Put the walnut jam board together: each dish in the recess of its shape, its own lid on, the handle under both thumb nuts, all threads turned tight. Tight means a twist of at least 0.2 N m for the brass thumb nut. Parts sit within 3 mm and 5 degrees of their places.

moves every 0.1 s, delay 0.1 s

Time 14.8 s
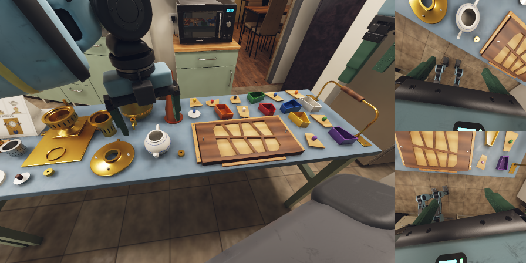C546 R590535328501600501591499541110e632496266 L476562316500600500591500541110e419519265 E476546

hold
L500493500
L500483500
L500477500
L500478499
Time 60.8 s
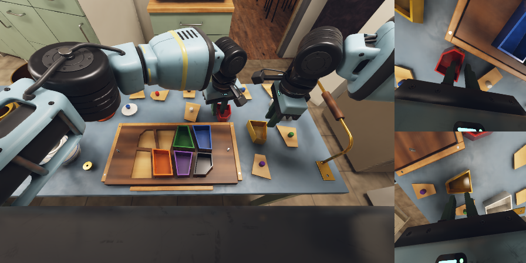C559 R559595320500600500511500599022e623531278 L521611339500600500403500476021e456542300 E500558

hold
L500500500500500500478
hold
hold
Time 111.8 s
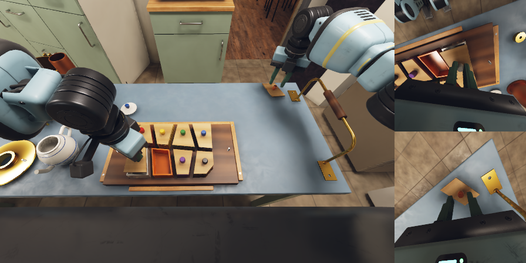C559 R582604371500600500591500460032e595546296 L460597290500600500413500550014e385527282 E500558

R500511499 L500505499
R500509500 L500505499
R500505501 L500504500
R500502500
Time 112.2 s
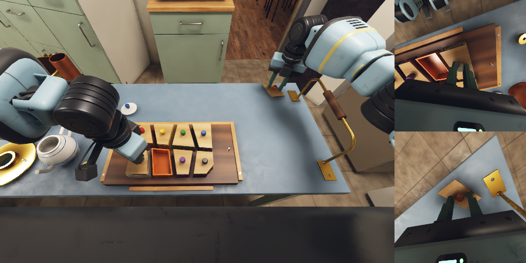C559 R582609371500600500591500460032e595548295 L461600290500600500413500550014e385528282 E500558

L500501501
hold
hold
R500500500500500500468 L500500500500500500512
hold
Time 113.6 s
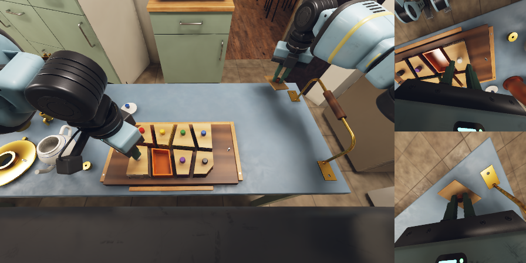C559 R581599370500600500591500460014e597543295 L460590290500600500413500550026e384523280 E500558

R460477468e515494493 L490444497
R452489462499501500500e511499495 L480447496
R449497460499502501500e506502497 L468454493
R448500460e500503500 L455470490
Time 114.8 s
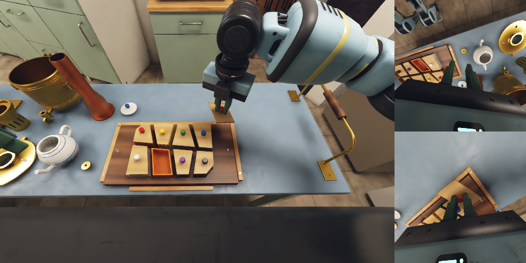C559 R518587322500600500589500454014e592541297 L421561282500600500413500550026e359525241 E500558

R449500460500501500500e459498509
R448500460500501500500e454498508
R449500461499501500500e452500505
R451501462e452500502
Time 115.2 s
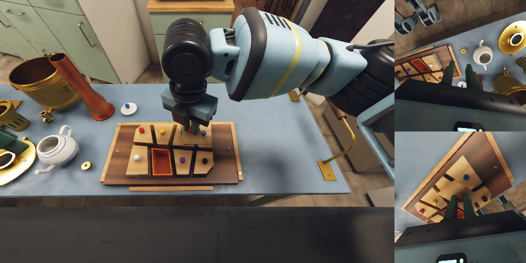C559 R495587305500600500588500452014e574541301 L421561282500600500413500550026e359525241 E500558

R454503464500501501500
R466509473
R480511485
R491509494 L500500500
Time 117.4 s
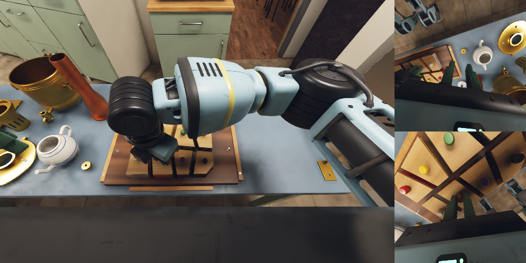C559 R477599291500600500587500450021e554548300 L421561282500600500413500550026e359526241 E500558

hold
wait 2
R500487500
R501472500500500500518
R504455502500499499500e500474502
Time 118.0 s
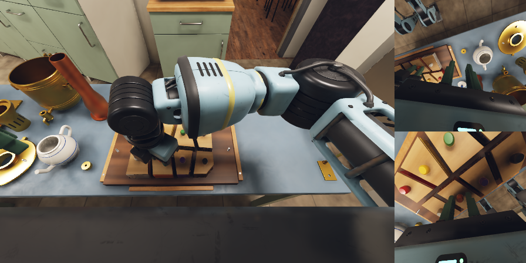C559 R477597291499600500587500450026e554547300 L421561282500600500413500550026e359525240 E500558

R511445504500498499500e506467502
R526449508500495500500e525467503
R542462511500492500500e541466501
R554478514500492500500e554482499
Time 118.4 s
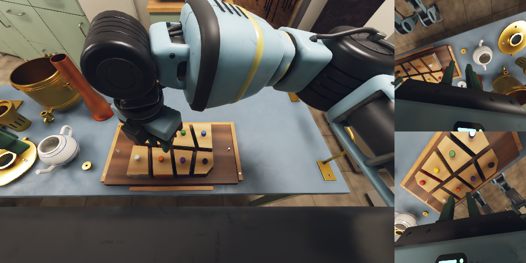C559 R483576293500600500589500454035e559535302 L421561282500600500413500550026e359526241 E500558

R561491516500492500500e562496495
R564501517499491499500
R564500518500491499500
R564502517500492500500
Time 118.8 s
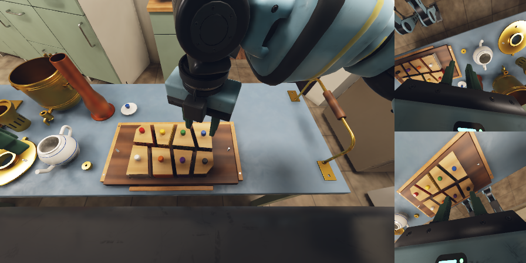C559 R504570298500600500593501463044e583531300 L421561282500600500413500550026e359526240 E500558

R565501518500492500500
R563500517500492499500
R563500517500492499500
R563500517500492499500e545501467
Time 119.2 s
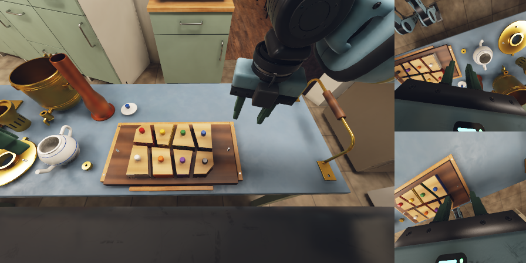C559 R535571307500600500597501477044e608535289 L421562282500600500413500550026e359526240 E500558

R563501518500492500500
R563500518500492500500
R563500518500492499500
R564500518500493499500
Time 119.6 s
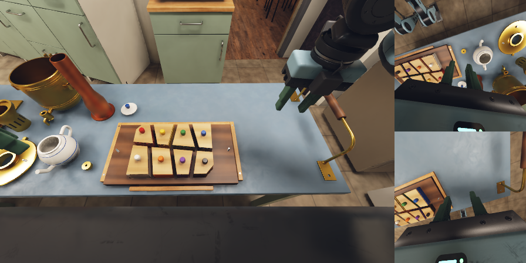C559 R560571313499600500599501487044e626536275 L421561282500600500413500550026e359526241 E500558

R564501518501493499500
R561502517501494499500e517498475
R556504515
R542509512500498500500
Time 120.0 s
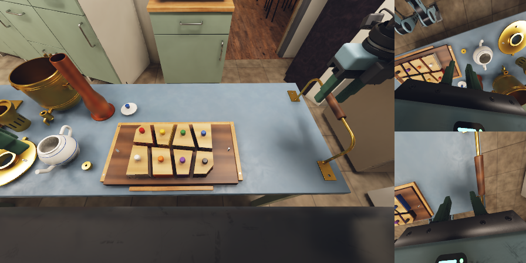C559 R590571321500600500600500499044e636536262 L421561282500600500413500550026e359526240 E500558

R524513507
R511510503
hold
hold
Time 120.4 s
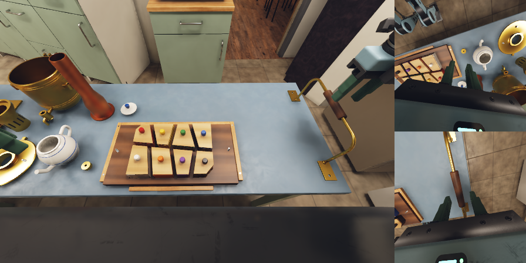C559 R603575324500600500600500501044e638537258 L421561282500600500413500550026e359525240 E500558

hold
hold
R498505502500501500500
R497510503500502500500
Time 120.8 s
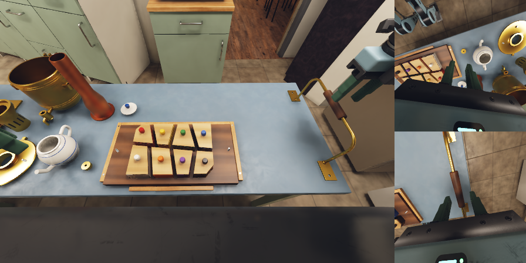C559 R603575324500600500600500500044e638537258 L421561282500600500413500550026e359525241 E500558

R497514503500502499500
R498516502
R499516501500501500500
R500514500
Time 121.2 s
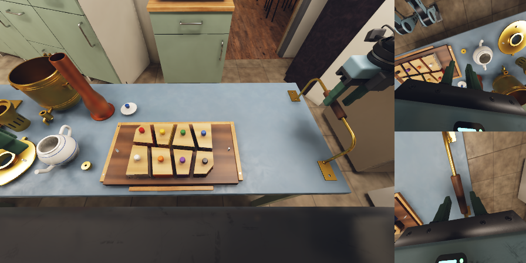C559 R602581325501600500600499498044e638539259 L421561282500600500413500550026e359525241 E500558

R500509500
hold
R500501500
R500500500500500500460
R500500500500500500460
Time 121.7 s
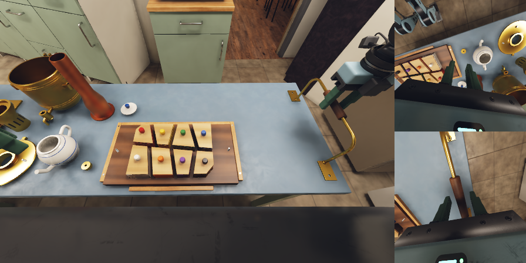C559 R602584325501600500600499498044e638540258 L421561282500600500413500550026e359525241 E500558

R500500500500500500460
R500500500500500500471
hold
hold
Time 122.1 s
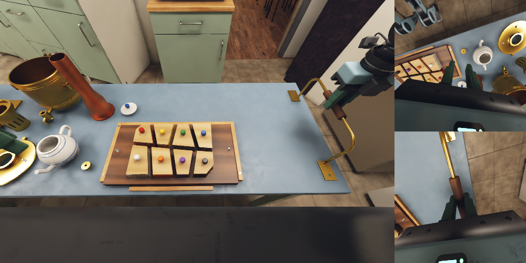C559 R602584325501600500600499498019e638540258 L421561282500600500413500550026e359525241 E500558

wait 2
R500487500
R498472500500498500500
R489456499501493500500e495484509
R477449496501487500500e493481512
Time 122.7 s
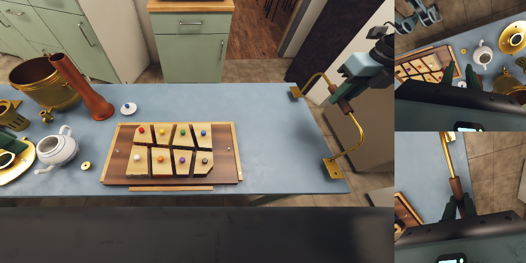C559 R601577325501600500600499500019e637539259 L421561282500600500413500550026e359525240 E500558

R460459492500479500500
R446477489500474500500e484488523
R438490487500472500500e482488524
R436496486500473500500e478491527
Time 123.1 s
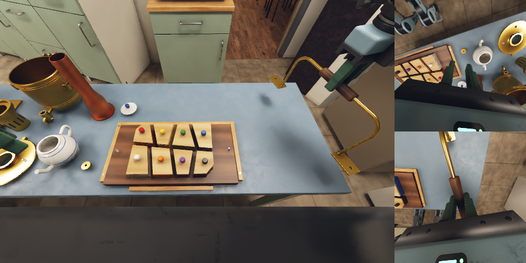C559 R582562322501600501595499532019e633533267 L421561282500600500413500550026e359526241 E500558

R436500486500474501500e475491528
R435500487500474501500e470486530
R436499487500474500500e464486530
R435500486500474500500e458491532
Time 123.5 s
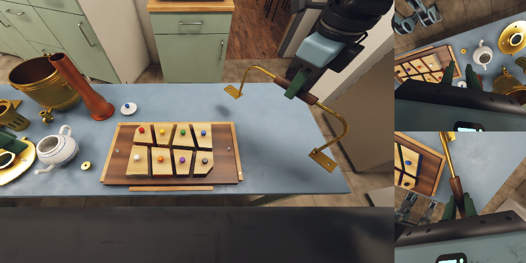C559 R554562316501600501575499566019e622528279 L421561282500600500413500550026e359526241 E500558

R435500486500474501500e455496531
R435499487499474501500e451496528
R435499487500474501500e447494525
R435499487500474500500
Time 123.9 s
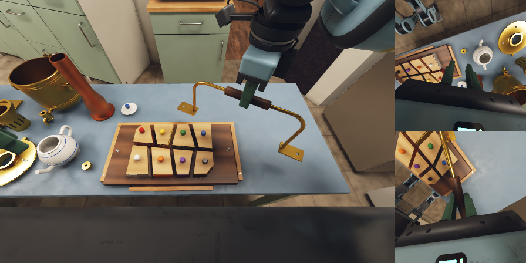C559 R530562311500600500548500588019e602525292 L421561282500600500413500550026e359526241 E500558

R436500487500475500500
R436500487500477501500
R438503487501482501500
R444507488501488501500e447500504
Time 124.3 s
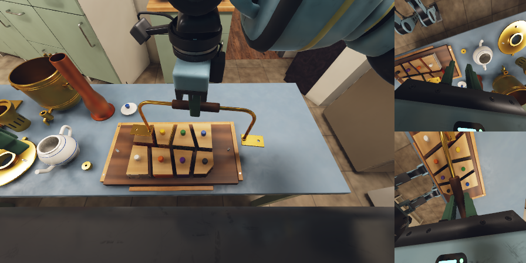C559 R498563305500600500509500600019e577524300 L421561282500600500413500550026e359526241 E500558

R461512492500494501500e464501501
R480515497500498501500
R493511500
R498505500500500500500
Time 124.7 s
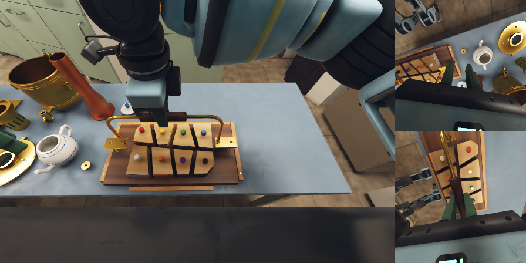C559 R484568302500600500500500600019e560524301 L421561282500600500413500550026e359525241 E500558

hold
hold
hold
hold
hold
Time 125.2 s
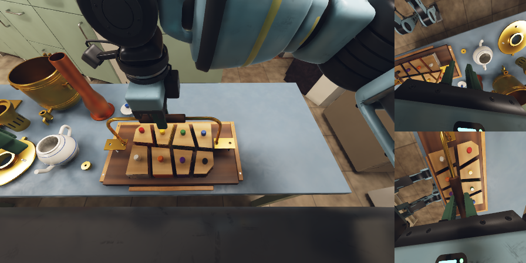C559 R483568302500600500500500600019e560525301 L421561282500600500413500550026e359525241 E500558

hold
R500504500
R500508499500501499500
R500510499
R499509499
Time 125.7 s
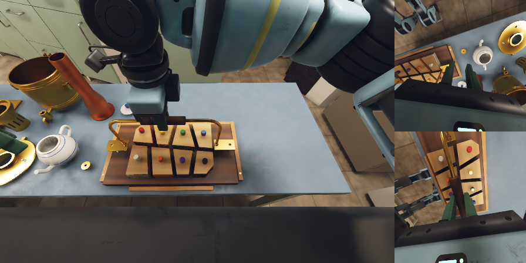C559 R483571302501600500501500600019e559526301 L421561282500600500413500550026e359525240 E500558

R500508499500500499500
R500506500
R500505500
R500504500
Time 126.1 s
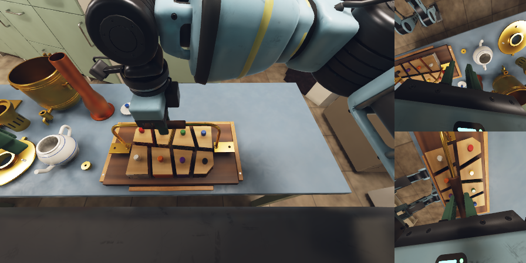C559 R483574302502600500501500600019e559528301 L421561282500600500413500550026e359525241 E500558

R500504500
R500504500
R499504500
hold
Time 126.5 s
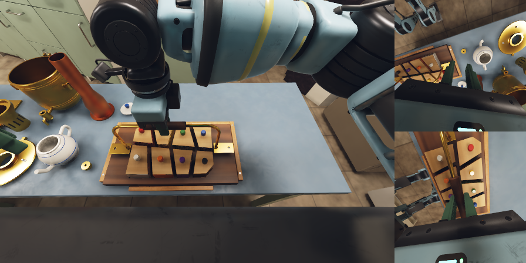C559 R483576302501600500500500600019e559529301 L421561282500600500413500550026e359525241 E500558

hold
hold
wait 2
R500502500
R500504500
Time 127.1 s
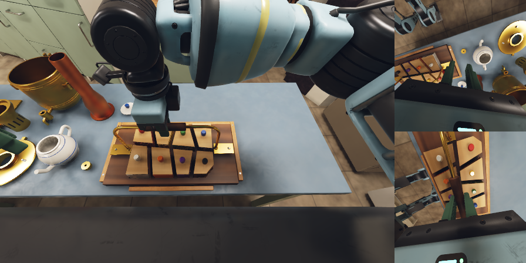C559 R483576301502600500500500600019e559529301 L421561282500600500413500550026e359525241 E500558

R500505500
R500503500
R500502500
R500501500500500501517
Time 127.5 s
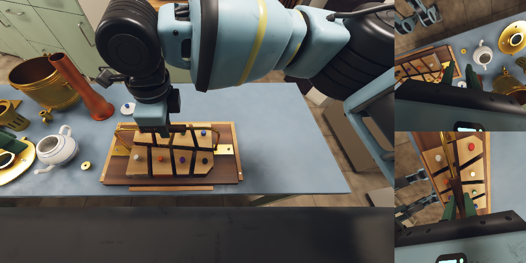C559 R483578301502600500501500600019e559530301 L421561282500600500413500550026e359525240 E500558

hold
hold
hold
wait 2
R500489500
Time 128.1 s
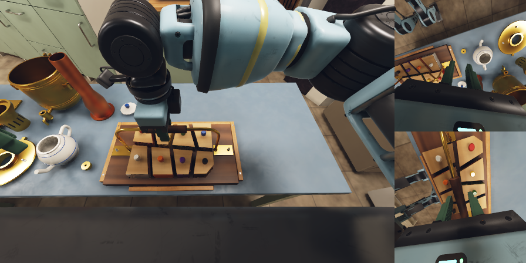C559 R483578302501600500501500600036e559531301 L421561282500600500413500550026e359525241 E500558

R500479500
R500476500
R500480500
R500488501
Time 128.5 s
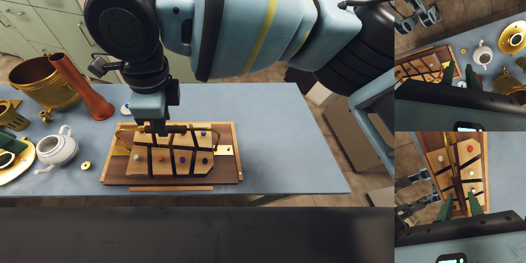C559 R483571302501600500501500600036e559527301 L421561282500600500413500550026e359525241 E500558

hold
hold
hold
B499502500
B497507500
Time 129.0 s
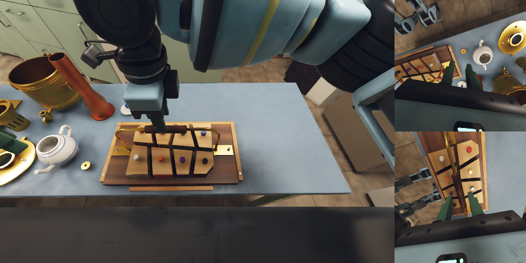C559 R483568302501600500500500600036e559526301 L421561282500600500413500550026e359525241 E500558

R499500499 B493516501
R498500499e499494499 B490524501
Re499495500 B488529502
Le500501500 B487531502
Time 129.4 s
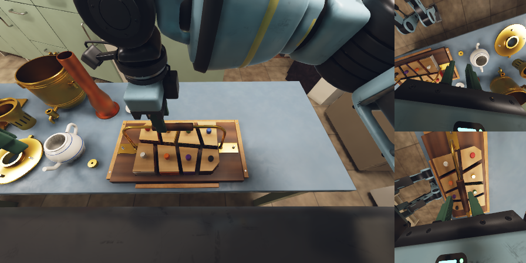C559 R483569302501600500500500600036e558526301 L421561282500600500413500550026e359526240 E500559

B487530501
B489526501
B492520501
B495513501
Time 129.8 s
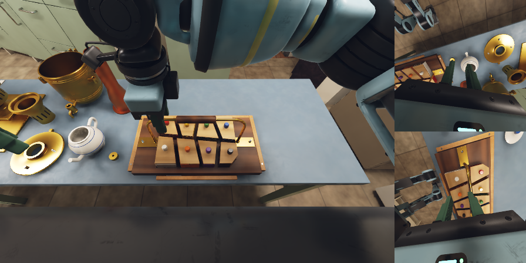C559 R483569302501600500500500600036e559525301 L421561282500600500413500550026e359526241 E500558

hold
hold
hold
hold
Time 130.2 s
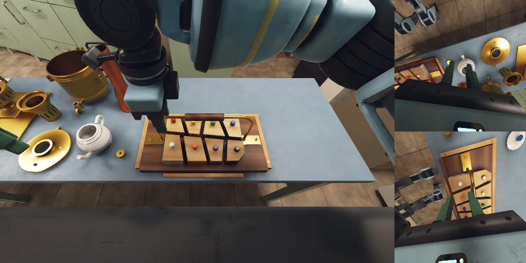C559 R483569302501600500501500600036e559524301 L421561282500600500413500550026e359526241 E500558

hold
hold
hold
R499501500500500500503 L498501500500500500512
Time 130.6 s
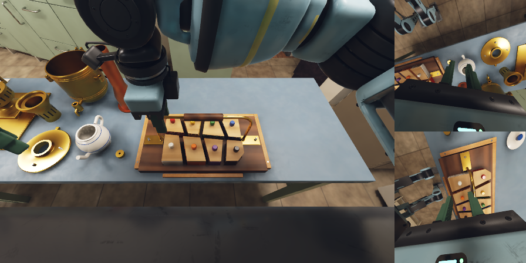C559 R483569302501600500501500600036e559524301 L421561282500600500413500550026e359526241 E500558

R489507499500500501500 L488505501500499500500
R478515499500500504500 L476509503499496500500
R464524499500500509500 L461514505497489501500
R454531498500500515500 L451519506496481502500
